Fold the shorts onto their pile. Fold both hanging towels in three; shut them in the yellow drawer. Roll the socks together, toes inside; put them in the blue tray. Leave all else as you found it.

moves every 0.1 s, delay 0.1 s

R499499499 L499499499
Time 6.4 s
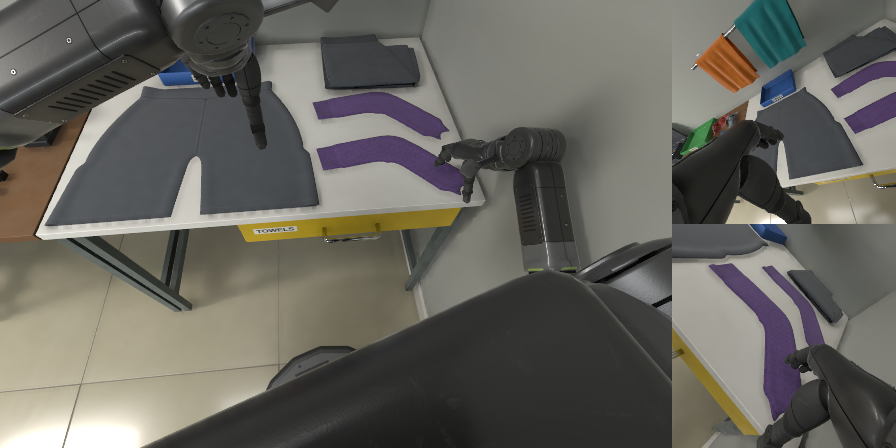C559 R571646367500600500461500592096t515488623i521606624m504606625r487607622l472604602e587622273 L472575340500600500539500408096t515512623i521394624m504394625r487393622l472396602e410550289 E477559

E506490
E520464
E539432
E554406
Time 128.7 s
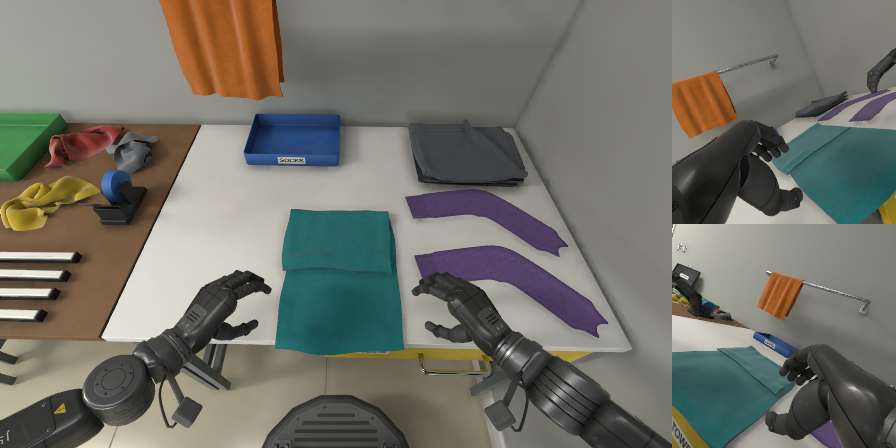C552 R543637307452576544472439574052t515513624i521580625m504580625r488581622l472582609e621597211 L466637308549576544471561427052t515487624i521420625m504420625r488420621l472417609e376593225 E500552

R494506486509505499500 L505506486509495501500e539522446
R494506487508505499500 L505508487508495502500
R494506486508505499500 L506507487508495502500e515504480
R494506486508505499500 L507505487509496501500e501498496
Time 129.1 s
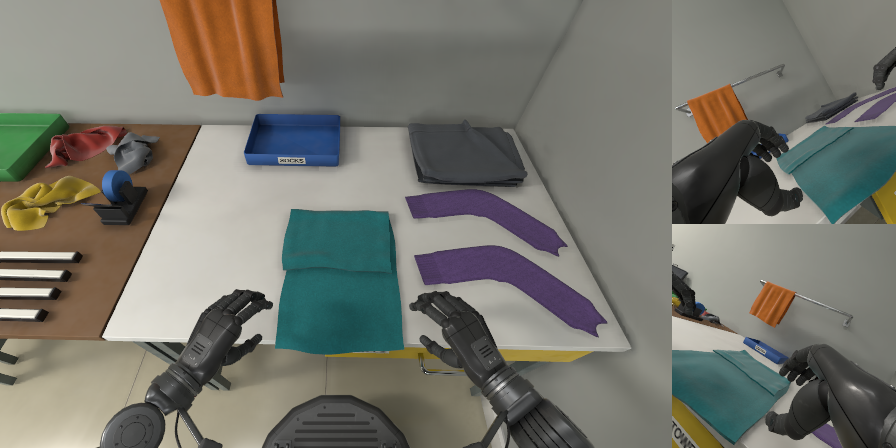C552 R540639301458570558477430567052t515513624i521580625m504580625r488581622l472582609e603603193 L468640302543570557475570433052t515487624i521420625m504420625r488420621l472417609e390602204 E500552

R493507486509505499500 L508506485510495500500e499499500
R490510483512506499500 L509510482512494501500
R489514481514508499500 L511514481514492502500
R488518482515508499500 L512518482516492501500
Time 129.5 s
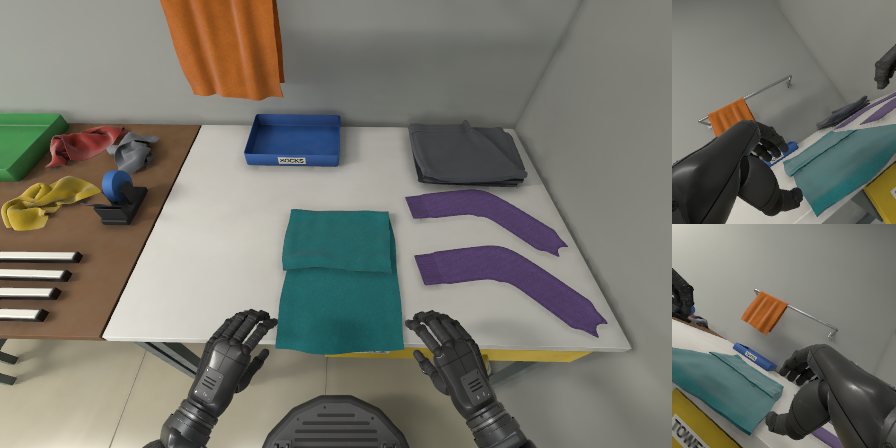C552 R537643294464560572481420557052t515513624i521580625m504580625r488581622l472582609e583605180 L471643295537560571479580443052t515487624i521420625m504420625r488420621l472417609e392602203 E500552

R489521486515507500500e454507497 L511521486515493500500
R491527492513505502500e477514509 L510527491513495498500
R493530496510504503500e494518516 L509530495510497497500
R496524498507502503500e501515516 L506524498507498498500
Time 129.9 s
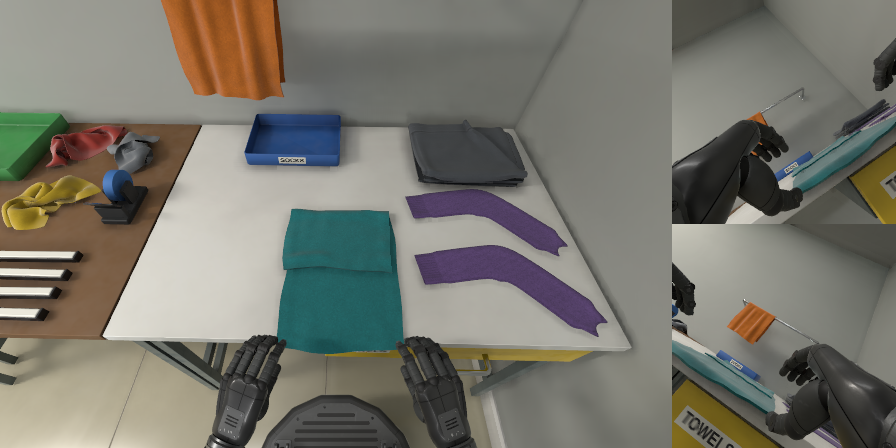C552 R533652289472543586486410541052t515513624i521580625m504580625r488581622l472582609e563608178 L476652290530542585486591460052t515487624i521420625m504420625r488420621l472417609e402611203 E500552

R498516499504501502500e502510511 L503516500504499499500
R499507500 L502507500e503504506
hold
R500500501
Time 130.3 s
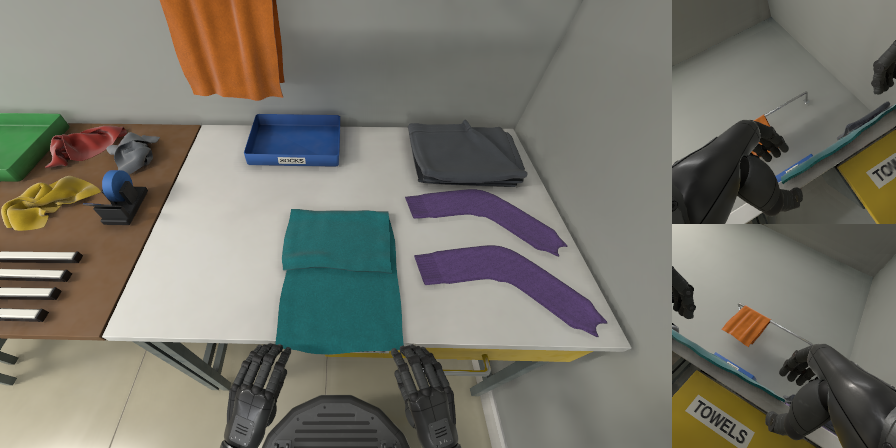C552 R532658288473537589489407535052t515513624i521580625m504580625r488581622l472582609e562613183 L477658289530537588488593465052t515487624i521420625m504420625r488420621l472417609e407616207 E500552

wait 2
L500500501
R501500501 L500500502
R501500502
R501500502
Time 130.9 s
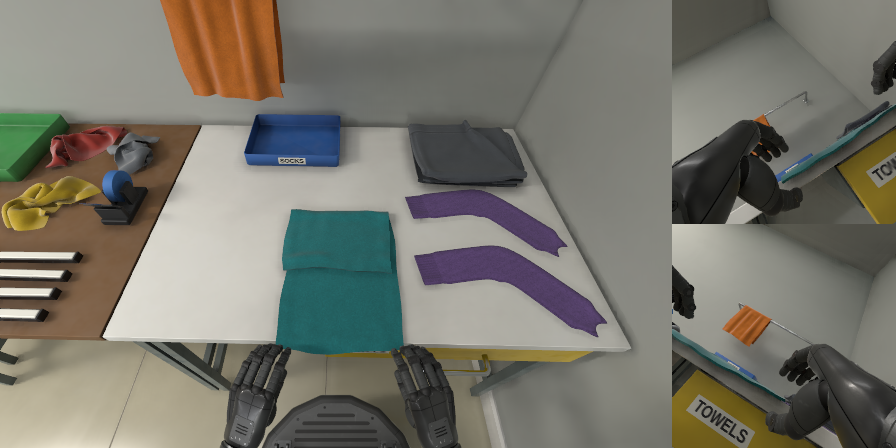C552 R532658289472538588489407536052t515513624i521580625m504580625r488581622l472582609e563613183 L477658289530537588488593465052t515487624i521420625m504420625r488420621l472417609e406616207 E500552

hold
hold
R500500501 L501500502
R499500506 L501500506
R497500512e504506506 L502500511
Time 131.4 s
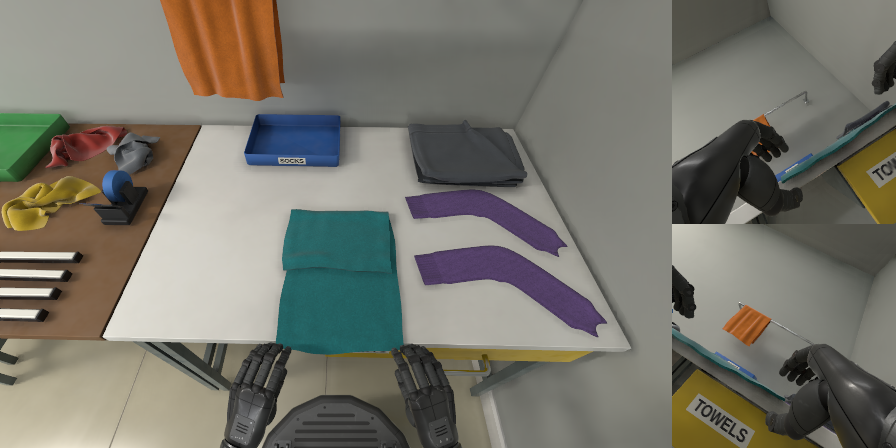C552 R532659289472538588489407536052t515513624i521580625m504580625r488581622l472582609e563613184 L477658290530537588488593465052t515487624i521420625m504420625r488420621l472417609e406616207 E500552

R496500514e506507508 L503500514
R496500514e505507509 L504500515
R496500514e504506509 L504500514
R497500513e503506509 L503500513
